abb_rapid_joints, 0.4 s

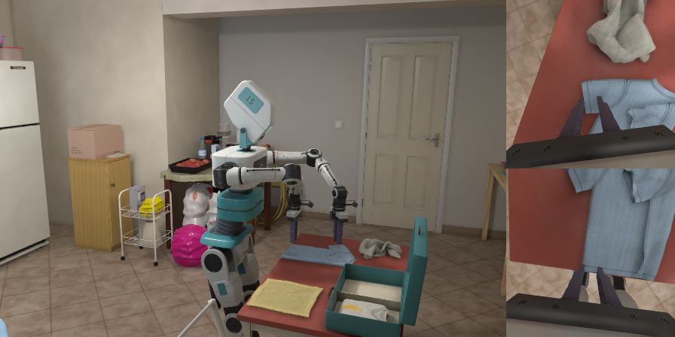R joints 96 -12 -119 96 -86 60 -75, 300 94 44, -1 -1 -100, 0 -100 1, 30. L joints 93 24 -120 79 100 -62 84, 521 158 43, 0 0 -100, 54 -84 0, 32. Torso joints 387. Base. Camera 860 -2086 895, -33 92 -21, 94 34 0
T_ROB_R: MoveAbsJ [95.9,-11.8,-118.7,95.6,-86.0,60.0,-75.0], vmax, fine, tool0;
T_ROB_R: g_MoveTo 29.9;
T_ROB_L: MoveAbsJ [93.4,24.4,-120.4,78.9,99.6,-62.5,84.2], vmax, fine, tool0;
T_ROB_L: g_MoveTo 31.5;
Set_torso [386.8];
Set_base [0.0,0.0,0.0];

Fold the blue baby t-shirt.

T_ROB_R: MoveAbsJ [95.8,-11.9,-118.9,95.6,-86.6,59.5,-74.7], vmax, fine, tool0;
T_ROB_L: MoveAbsJ [93.3,24.5,-120.5,79.2,99.1,-62.0,84.6], vmax, fine, tool0;
Set_base [-0.1,0.0,0.0];
